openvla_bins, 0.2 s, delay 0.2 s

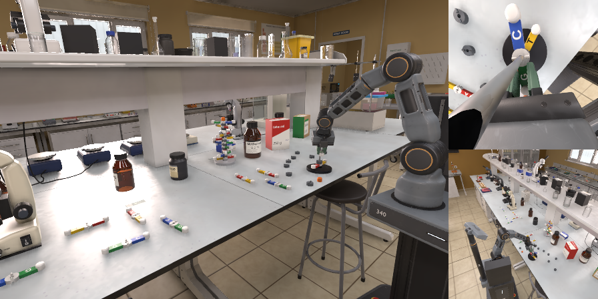R 477 4 1266, 13 76 63, 98 0 -20, 17. Base. Camera 1369, -5 -96 -26

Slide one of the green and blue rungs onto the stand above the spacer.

128 136 130 128 128 128 0 128 128 128
